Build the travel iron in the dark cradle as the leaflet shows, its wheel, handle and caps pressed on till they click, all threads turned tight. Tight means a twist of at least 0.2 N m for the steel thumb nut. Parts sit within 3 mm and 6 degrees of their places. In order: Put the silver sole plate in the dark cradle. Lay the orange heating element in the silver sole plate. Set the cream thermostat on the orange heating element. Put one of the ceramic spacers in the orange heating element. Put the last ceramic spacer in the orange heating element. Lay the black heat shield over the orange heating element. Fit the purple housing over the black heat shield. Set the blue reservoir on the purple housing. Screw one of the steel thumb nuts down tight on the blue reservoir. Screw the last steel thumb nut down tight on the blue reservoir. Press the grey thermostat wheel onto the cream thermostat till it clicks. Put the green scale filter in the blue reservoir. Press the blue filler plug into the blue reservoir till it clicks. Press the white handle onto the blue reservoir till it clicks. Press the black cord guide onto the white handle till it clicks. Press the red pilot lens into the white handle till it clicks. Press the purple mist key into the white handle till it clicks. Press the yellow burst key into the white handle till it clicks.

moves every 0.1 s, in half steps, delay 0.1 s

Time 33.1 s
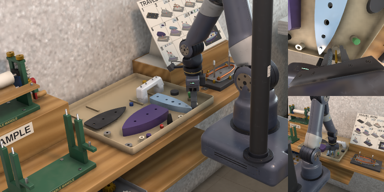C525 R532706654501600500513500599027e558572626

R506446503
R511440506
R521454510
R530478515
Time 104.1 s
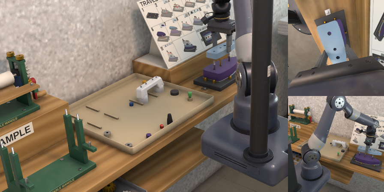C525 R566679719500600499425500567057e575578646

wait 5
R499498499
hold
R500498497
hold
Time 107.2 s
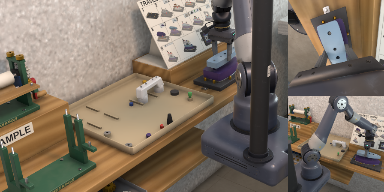C525 R567687718500600501426500567057e574580650

R497502503
R501500501
R503498497
hold
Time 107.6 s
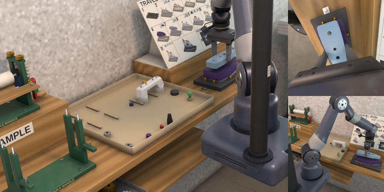C525 R566688719500600499426501567057e574580651

R501498499
hold
hold
R501508499
R501518499
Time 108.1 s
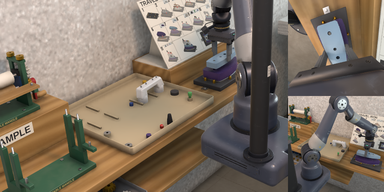C525 R566688718500600500426500567057e574580650

R501522499
R501518499
R501512499
hold
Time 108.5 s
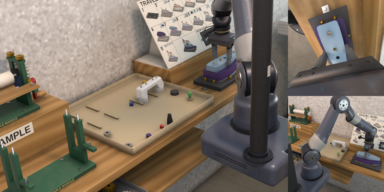C525 R566692718500600500426500567057e574581652

hold
R500502497
hold
hold
R500502497501500499512
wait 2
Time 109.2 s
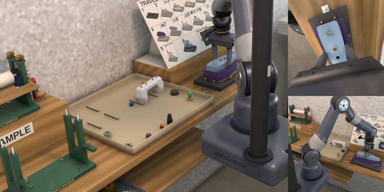C525 R567693718500600500426500567062e574581652

hold
R500490500
R501474499
R500454497
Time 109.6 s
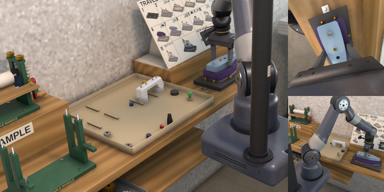C525 R566691718500600500426500567069e574581652

R496434493
R478438479500500500471
R456464457
R435490437
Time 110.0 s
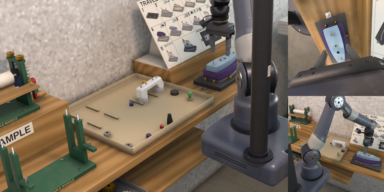C525 R563679715500600500426500567059e574577645

R425504430
R423512425
R423514425
R421512423
